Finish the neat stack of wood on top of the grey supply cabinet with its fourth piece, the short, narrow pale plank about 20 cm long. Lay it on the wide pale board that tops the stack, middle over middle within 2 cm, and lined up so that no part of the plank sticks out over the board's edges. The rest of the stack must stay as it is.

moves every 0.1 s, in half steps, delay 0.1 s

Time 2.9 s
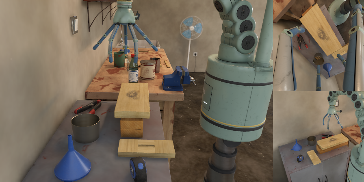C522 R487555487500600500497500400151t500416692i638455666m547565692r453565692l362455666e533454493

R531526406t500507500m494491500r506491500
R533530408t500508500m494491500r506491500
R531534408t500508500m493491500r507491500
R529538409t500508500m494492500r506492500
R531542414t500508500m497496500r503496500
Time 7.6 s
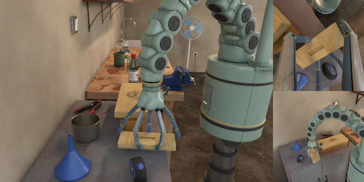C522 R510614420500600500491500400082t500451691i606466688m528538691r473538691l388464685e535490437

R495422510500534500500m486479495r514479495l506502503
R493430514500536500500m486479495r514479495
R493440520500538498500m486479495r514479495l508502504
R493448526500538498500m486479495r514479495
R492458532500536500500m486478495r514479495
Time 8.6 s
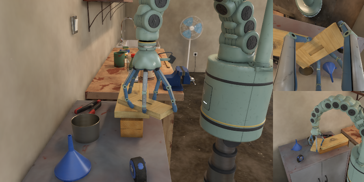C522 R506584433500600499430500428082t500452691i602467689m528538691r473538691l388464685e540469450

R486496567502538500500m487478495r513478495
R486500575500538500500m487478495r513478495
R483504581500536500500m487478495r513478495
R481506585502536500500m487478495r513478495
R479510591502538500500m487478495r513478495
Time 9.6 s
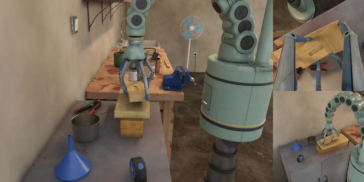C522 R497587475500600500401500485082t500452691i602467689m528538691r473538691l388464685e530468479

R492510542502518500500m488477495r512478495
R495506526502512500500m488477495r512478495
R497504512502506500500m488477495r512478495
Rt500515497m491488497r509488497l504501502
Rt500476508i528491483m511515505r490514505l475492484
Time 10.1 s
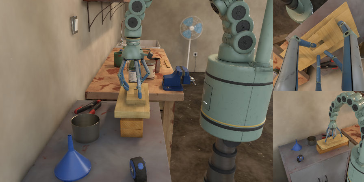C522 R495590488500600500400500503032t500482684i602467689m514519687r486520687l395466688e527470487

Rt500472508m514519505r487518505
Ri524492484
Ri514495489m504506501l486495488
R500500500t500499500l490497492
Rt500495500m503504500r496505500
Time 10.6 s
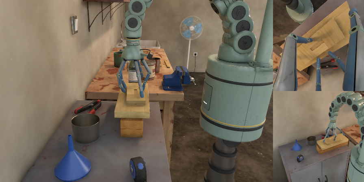C522 R495590488500600500400500503076t500455692i633457670m526536691r474535691l369457672e527470486

R502498500t500489500m506508500r493509500
R504498498500498500500t500488500i501500499m507510500r493510500
R506498498500496500500
R506498498500496500500
R504498498500496500500
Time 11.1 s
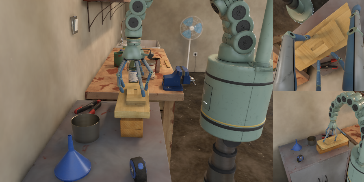C522 R495590487500600500400500502101t500443692i637456667m533546692r467546691l362455666e528470486

R504500498500496500500i503499497
R502502498500496500500
R502504500
R500508500
R500512500
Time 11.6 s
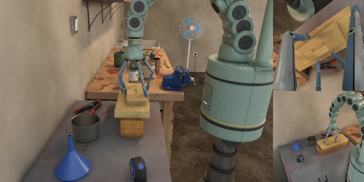C522 R497590487500600500400500498102t500443692i637456667m534547692r466546691l362455666e528470486

R500514500
R500516500
R500516500t500501500i502499498m499499500r501499500
R500514500t500507500m496495500r504494500
R500510500t500512500m493490500r507490500
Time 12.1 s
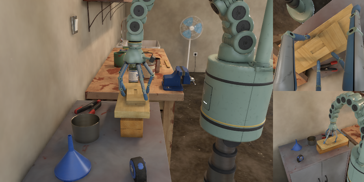C522 R496594487500600500400500499102t500443692i637456667m534546692r466546691l362455666e527472486

Rt500502500m499499500r501499500
Rt500509498i498501502m495493499r505493499l502501502
Rt500521496i494502505m490486497r510486497l506502505
Rt500533492i490503509m482476494r518476494l510503509
Ri491503507l509503507
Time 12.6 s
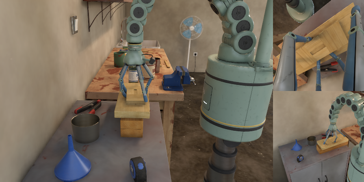C522 R496595487500600500400500499084t500451691i634456670m528539691r472539691l366456670e526473486

Rt500534491i491503507m484477494r517477494l509503507
Ri491503507r516478495l509503507
Rt500534492i491503507l509503507
Rt500533492i490503506m485479495l510503506
R500498500i495502503r515478495l505502503
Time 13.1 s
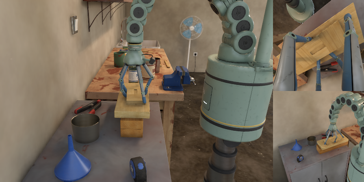C522 R496595487500600500400500499082t500451691i620461681m527538691r473538691l380461681e526473486

R500492500i496501502r515478495l504501502
R498488504500502500500i493502504m486479495r515478495l507502504
R496488508500504500500
R493492510500504500500t500532493m486479495r514478495
R491496510500506500500i497501501m486479495r514478495l503501501
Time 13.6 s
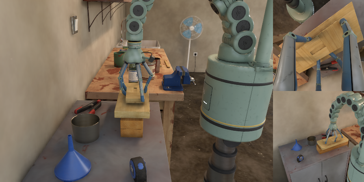C522 R496593488500600500400500500082t500451691i609465687m527538691r473538691l391465687e527472487

R494500506m486479495r514478495
R496504504500502500500i498501501m487479495r514478495l502501501
Ri496501502m487479495r514478495l504501501
Rm487479495r513478495
Rm487479495r513478495l504501501
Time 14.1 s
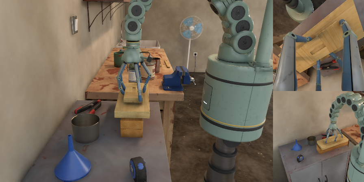C522 R495593489500600500400500503082t500451691i607465688m527538691r473538691l394466688e526473488

Rm487479495r513478495
Rm487479495r513478495
R500502500m487479495r513478495
R500506500m487479495r513478495
R500510500m488478495r513477495
R500510500m488478495r513477495
R500510500m488478495r512477495
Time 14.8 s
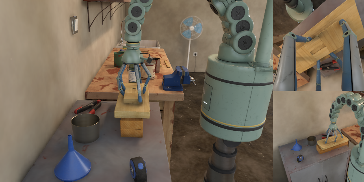C522 R494595489500600500400500503082t500451691i607465688m527538691r473538691l394466687e525474488

R500498500m488478495r512477495
Rm488478495r512477495
Rm488478495r512477495
Rm488478495r512477494
Rm488478495r512477494
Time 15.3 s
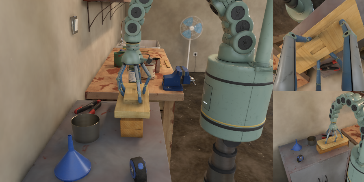C522 R494595489500600500400500503082t500451691i607465688m527538691r473538691l394466687e525474488

Rm489478495r512477495
R500500500t500524495i498501501m491483497r509482497l503501501
Rt500508499i499500500m497494499r503494499l501500501
R500498500t500499500i499500500m500501500r500501500l500500501
Rt500499500i500500501m501501500r499501500l501500500
Rt500499500i500500501m501502500r499502500l501500500
R500498500t500499500i499500500m501502500r499502500
Rt500495500i505499497m504505500r496505500l495498497
R500496500t500489500i514495491m507509500r493509500l481494489
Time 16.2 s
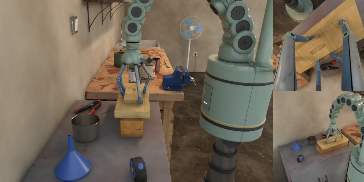C522 R494595489500600500400500503089t500448691i607465688m529540691r471540691l394465687e525474488

R500492500t500486500i520493487m509513500r491513500l477492486
R500486500t500489500i519494487m508511500r492511500
R500476500t500501500i516495487m501501500r499501500l487496490
R500460500t500499500i510497491m501502500r499502500l491497492
R500446502t500493500i506498494m504506500r496506500
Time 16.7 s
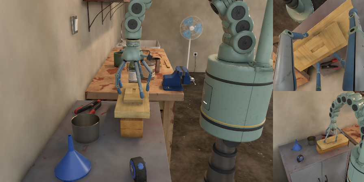C522 R494590489500600500400500503117t500435691i633457670m538552691r462552691l367457670e527471488

R500430502500502500500t500486500i504499497m508512500r492512500
R500418500t500483500m510514500r490514500
R500422498t500484500m510514500r490514500l499500499
R500432500t500484500m510514500r490514500
R498450500t500488501m509513500r491513500
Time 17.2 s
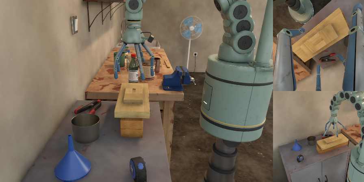C522 R495571489499600500400499504161t500413692i639455665m551570692r449570692l362455666e534460488

R500468500
R500486500t500494500
R500496500t500496499
hold
hold
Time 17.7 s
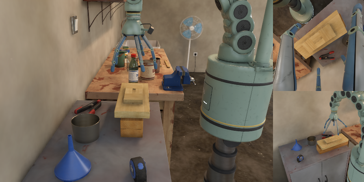C522 R494565489500600500400500504182t500400692i638455666m559581692r441581692l362455665e537455488

hold
hold
hold
hold
hold
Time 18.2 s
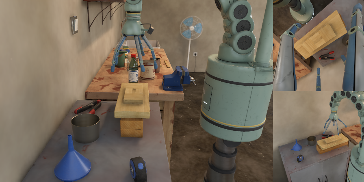C522 R494565489500600500400500504182t500400691i638455666m559581692r441581692l362455665e537456488

hold
hold
hold
hold
hold
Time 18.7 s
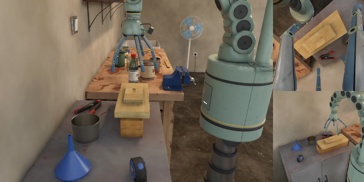C522 R494565489500600500400500504182t500400691i638455666m559581692r441581692l362455665e537456488

done
